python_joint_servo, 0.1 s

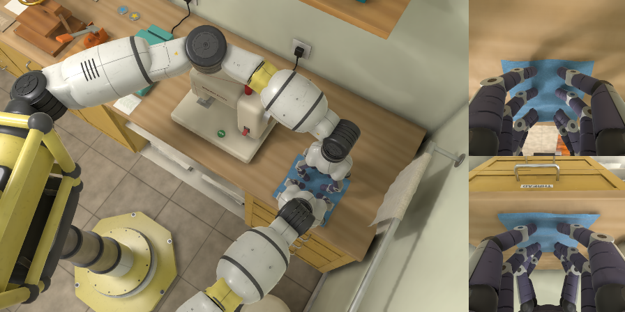R joints 91 -10 -108 47 -70 49 76, 870 285 838, 20 46 -87, -92 40 0, 45, tips 29 -36 234, 29 35 234, -29 36 234, -29 -36 235. L joints 98 27 -116 57 -72 75 4, 912 384 825, 0 0 -100, 92 -38 0, 45, tips 29 35 234, 29 -35 234, -29 -35 234, -29 35 234. Torso joints 607. Camera 694 -113 2112, -8 38 -92, 99 16 -2
right.servo_j([1.588, -0.179, -1.878, 0.823, -1.222, 0.848, 1.332])
right.gripper.move(0.045)
right.move_thumb(0.029, -0.036, 0.234)
right.move_index(0.029, 0.035, 0.234)
right.move_middle(-0.029, 0.036, 0.234)
right.move_ring(-0.029, -0.036, 0.235)
left.servo_j([1.703, 0.467, -2.026, 0.996, -1.250, 1.314, 0.066])
left.gripper.move(0.045)
left.move_thumb(0.029, 0.035, 0.234)
left.move_index(0.029, -0.035, 0.234)
left.move_middle(-0.029, -0.035, 0.234)
left.move_ring(-0.029, 0.035, 0.234)
torso.move(0.607)

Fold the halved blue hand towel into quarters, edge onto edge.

right.servo_j([1.583, -0.177, -1.880, 0.826, -1.225, 0.841, 1.330])
right.gripper.move(0.046)
right.move_index(0.029, 0.036, 0.234)
right.move_ring(-0.029, -0.036, 0.234)
left.servo_j([1.699, 0.465, -2.027, 0.997, -1.251, 1.310, 0.068])
left.gripper.move(0.046)
left.move_thumb(0.029, 0.036, 0.235)
left.move_index(0.029, -0.036, 0.234)
left.move_middle(-0.029, -0.036, 0.235)
left.move_ring(-0.029, 0.037, 0.235)
